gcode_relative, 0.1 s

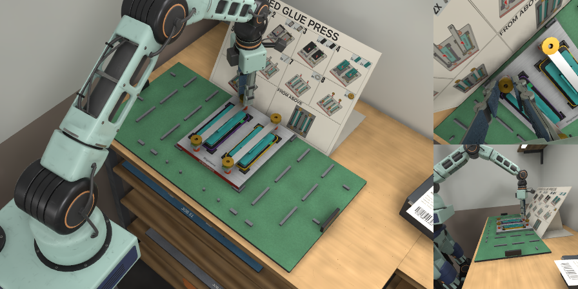R 641 -19 80, 0 -1 -100, -58 -81 1, 27. Base. Camera -250 -516 1137, 52 34 -78, 56 -83 1

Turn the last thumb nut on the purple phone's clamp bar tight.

G91 G1 X-0.3 Y0.2 Z-0.1 A0.1 B-0.2 C-12.8 S19.5
